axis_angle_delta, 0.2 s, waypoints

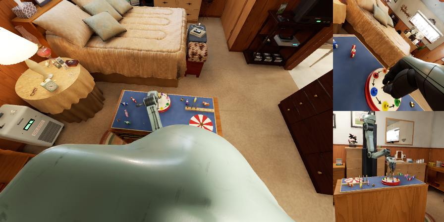R 517 315 899, 11 -5 -99, 90 44 8, 0, tips 20 47 148, 31 63 150, 8 68 150, -13 52 67. Base. Head 21 62. Camera 69 24 1696, 45 17 -88, 37 -93 0

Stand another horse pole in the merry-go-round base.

position: 0.0 0.2 -0.5; rotation: 0.93 0.12 0.34 0.4; thumb: 0.0 0.9 -0.3; index: -0.1 -0.4 -0.1; middle: 0.0 -0.4 -0.2; ring: 0.0 0.0 0.0
base: 0.0 0.0 0.0
head: -0.1 0.0
